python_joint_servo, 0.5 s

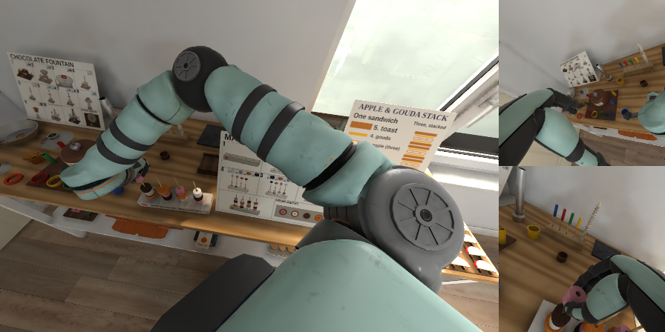R joints 112 15 -114 82 -130 87 -47, 546 15 155, 27 18 -95, 56 -83 0, 18, tips 14 23 105, 18 54 105, 4 53 106. L joints 136 74 -81 112 136 -107 103, 414 147 519, 0 0 -100, -100 0 0, 81, tips 13 10 103, 18 -89 104, 3 -90 105. Torso joints 264. Base. Head -39 47. Camera 108 -49 605, 46 -43 -78, -62 -78 7
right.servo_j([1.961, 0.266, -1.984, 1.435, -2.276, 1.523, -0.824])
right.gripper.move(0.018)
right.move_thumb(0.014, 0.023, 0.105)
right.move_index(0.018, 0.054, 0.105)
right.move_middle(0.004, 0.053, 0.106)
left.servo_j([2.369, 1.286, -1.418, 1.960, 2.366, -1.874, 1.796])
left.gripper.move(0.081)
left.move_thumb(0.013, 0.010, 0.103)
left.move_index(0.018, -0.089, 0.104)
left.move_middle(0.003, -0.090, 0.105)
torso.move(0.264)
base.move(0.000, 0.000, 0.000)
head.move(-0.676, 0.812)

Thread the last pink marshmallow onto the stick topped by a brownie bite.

right.servo_j([1.886, 0.217, -2.015, 1.374, -2.315, 1.485, -0.783])
right.gripper.move(0.003)
right.move_thumb(0.014, 0.028, 0.104)
right.move_index(0.017, 0.051, 0.104)
right.move_middle(0.004, 0.050, 0.105)
